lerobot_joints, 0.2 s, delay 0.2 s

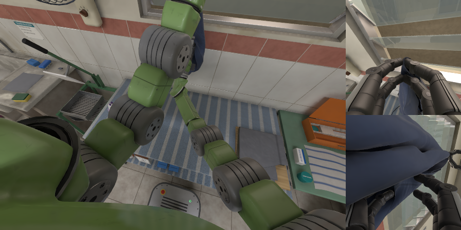R joints -33 47 3 37 -132 -62 153, 759 121 1304, 76 0 65, -65 1 76, 40, tips 18 -28 147, 18 28 146, -18 27 147, -18 -28 147. L joints -16 81 34 33 -5 -104 129, 773 159 1611, 85 39 -37, 33 -92 -22, 0, tips 18 7 147, 18 -8 148, -18 -4 147, -18 5 147. Torso joints 801. Base. Camera 105 20 1635, 53 15 -83, 27 -96 0
{"right_j1.pos": -33.3, "right_j2.pos": 47.1, "right_j3.pos": 3.1, "right_j4.pos": 37.2, "right_j5.pos": -131.9, "right_j6.pos": -61.9, "right_j7.pos": 152.9, "right_grip.pos": 31, "right_thumb_x.pos": 18.3, "right_thumb_y.pos": -28.1, "right_thumb_z.pos": 146.8, "right_index_x.pos": 18.4, "right_index_y.pos": 27.6, "right_index_z.pos": 146.2, "right_middle_x.pos": -18.4, "right_middle_y.pos": 27.2, "right_middle_z.pos": 146.6, "right_ring_x.pos": -18.4, "right_ring_y.pos": -27.7, "right_ring_z.pos": 146.5, "left_j1.pos": -16.2, "left_j2.pos": 81.1, "left_j3.pos": 34.3, "left_j4.pos": 32.6, "left_j5.pos": -5.0, "left_j6.pos": -104.3, "left_j7.pos": 129.5, "left_grip.pos": 0, "left_thumb_x.pos": 18.0, "left_thumb_y.pos": 6.7, "left_thumb_z.pos": 147.2, "left_index_x.pos": 18.4, "left_index_y.pos": -7.6, "left_index_z.pos": 148.4, "left_middle_x.pos": -18.4, "left_middle_y.pos": -4.3, "left_middle_z.pos": 147.4, "left_ring_x.pos": -18.4, "left_ring_y.pos": 4.7, "left_ring_z.pos": 147.3, "t1.pos": 800.8, "forward.pos": 0.0, "left.pos": 0.0, "turn_left.pos": 0.0}

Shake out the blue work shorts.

{"right_j1.pos": -33.6, "right_j2.pos": 49.5, "right_j3.pos": -0.6, "right_j4.pos": 33.6, "right_j5.pos": -131.8, "right_j6.pos": -67.1, "right_j7.pos": 157.3, "right_grip.pos": 32, "right_thumb_x.pos": 18.3, "right_thumb_y.pos": -28.3, "right_thumb_z.pos": 146.8, "right_index_x.pos": 18.4, "right_index_y.pos": 27.9, "right_index_z.pos": 146.3, "right_middle_x.pos": -18.4, "right_middle_y.pos": 27.5, "right_middle_z.pos": 146.7, "right_ring_x.pos": -18.4, "right_ring_y.pos": -27.2, "right_ring_z.pos": 146.4, "left_j1.pos": -16.2, "left_j2.pos": 81.0, "left_j3.pos": 34.5, "left_j4.pos": 32.8, "left_j5.pos": -5.0, "left_j6.pos": -104.3, "left_j7.pos": 129.5, "left_grip.pos": 0, "left_thumb_x.pos": 18.4, "left_thumb_y.pos": -26.7, "left_thumb_z.pos": 125.2, "left_index_x.pos": 18.4, "left_index_y.pos": 38.7, "left_index_z.pos": 112.4, "left_middle_x.pos": -18.4, "left_middle_y.pos": 38.9, "left_middle_z.pos": 112.9, "left_ring_x.pos": -18.4, "left_ring_y.pos": -38.4, "left_ring_z.pos": 112.8, "t1.pos": 800.8, "forward.pos": 0.2, "left.pos": 0.1, "turn_left.pos": 0.0}
